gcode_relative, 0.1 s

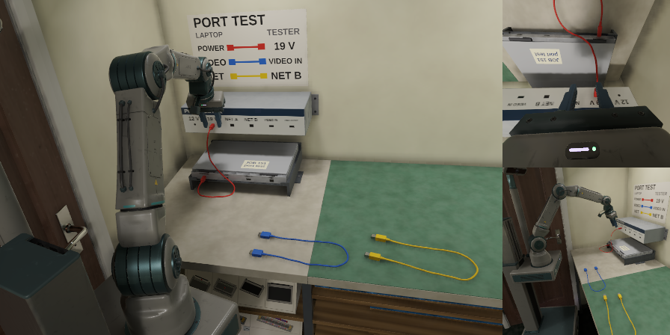R 658 228 248, 36 14 -92, -34 94 1, 36. Camera -371 -529 781, 74 45 -49, 47 -88 -9

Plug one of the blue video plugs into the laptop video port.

G91 G1 X-13.8 Y-20.3 Z-6.9 A0.1 B0.4 C5.5 S35.8
